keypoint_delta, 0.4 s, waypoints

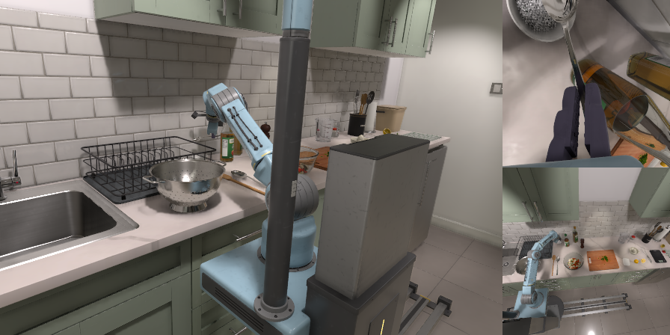R -163 300 1511, -5 89 46, 0 -46 89, 7. Base. Camera 1351, 1 29 96, 100 -5 0

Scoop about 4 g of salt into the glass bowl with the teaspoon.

R478513493554478533546481519 B500500500
